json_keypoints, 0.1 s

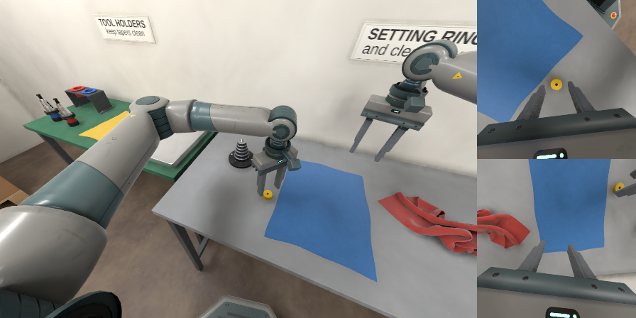R 610 -309 1000, 0 0 -100, 44 90 0, 59. L 511 -24 873, 0 0 -100, -60 80 0, 60. Base. Camera 137 14 1350, 72 14 -68, 18 -98 0
{"right": {"points": [609.8, -309.8, 1119.9, 592.1, -344.9, 999.8, 627.1, -273.8, 1000.0]}, "left": {"points": [511.1, -24.0, 993.4, 487.1, 7.8, 873.3, 535.0, -55.9, 873.4]}, "base": [0.0, 0.0, 0.000]}

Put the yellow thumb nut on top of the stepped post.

{"right": {"points": [609.7, -309.6, 1119.8, 592.2, -344.9, 999.7, 627.2, -273.8, 999.9]}, "left": {"points": [511.0, -24.1, 967.4, 486.9, 7.7, 847.5, 534.8, -56.0, 847.4]}}
